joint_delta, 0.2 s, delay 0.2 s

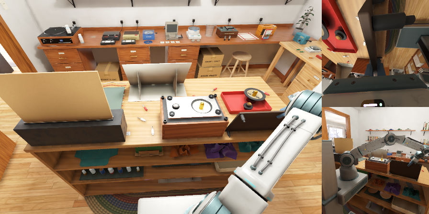R joints 52 59 -11 49 34 94 23, 485 -461 170, 18 50 -85, -98 0 -21, 9. Torso joints 601. Base. Head -3 45. Camera 5 146 735, 71 -4 -71, -5 -100 0

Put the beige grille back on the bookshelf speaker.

R506476503434500578543492 B500500500
